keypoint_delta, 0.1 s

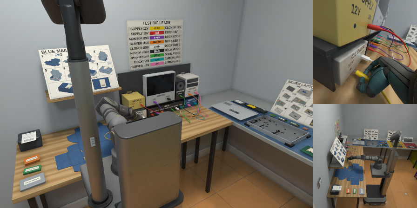R -158 739 1358, -27 86 44, 86 0 52, 2, tips 17 28 90, 16 47 91, 5 38 53. Base. Camera 753, 0 40 92, 100 1 0

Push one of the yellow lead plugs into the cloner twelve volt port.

R499500502504500502496500497t501509496i502491494m500500500
